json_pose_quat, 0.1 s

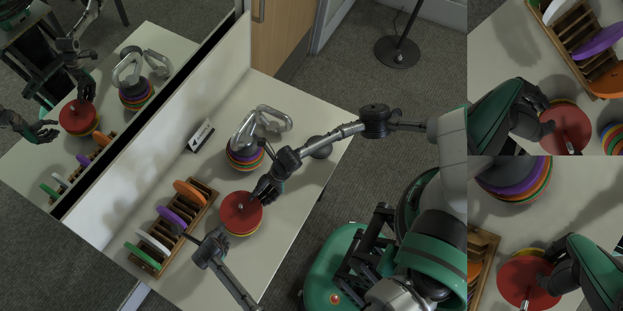R 509 147 97, 30 78 -55, -5 -57 -82, 17, tips 15 33 123, 20 65 125, 4 64 125, -13 63 122, -27 62 109. L 529 304 131, 12 -85 -52, -12 -53 84, 21, tips 15 -28 124, 21 -62 124, 4 -66 125, -12 -66 121, -27 -68 109. Base. Camera 264 560 1240, 29 -39 -87, -84 -55 -4
{"right": {"position": [0.509, 0.147, 0.097], "rotation": [0.457, -0.876, 0.091, -0.122], "gripper": 0.017, "thumb": [0.015, 0.033, 0.123], "index": [0.020, 0.065, 0.125], "middle": [0.004, 0.064, 0.125], "ring": [-0.013, 0.063, 0.122], "little": [-0.027, 0.062, 0.109]}, "left": {"position": [0.529, 0.304, 0.131], "rotation": [0.485, 0.871, -0.022, 0.081], "gripper": 0.021, "thumb": [0.015, -0.028, 0.124], "index": [0.021, -0.062, 0.124], "middle": [0.004, -0.066, 0.125], "ring": [-0.012, -0.066, 0.121], "little": [-0.027, -0.068, 0.109]}, "base": [0.000, 0.000, 0.000]}

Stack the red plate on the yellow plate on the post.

{"right": {"position": [0.508, 0.143, 0.082], "gripper": 0.015, "thumb": [0.015, 0.032, 0.123], "index": [0.020, 0.063, 0.125], "middle": [0.005, 0.062, 0.124], "ring": [-0.012, 0.062, 0.121]}, "left": {"position": [0.551, 0.348, 0.156], "rotation": [0.411, 0.905, -0.017, 0.112], "gripper": 0.023, "thumb": [0.015, -0.027, 0.124], "index": [0.021, -0.065, 0.125]}}
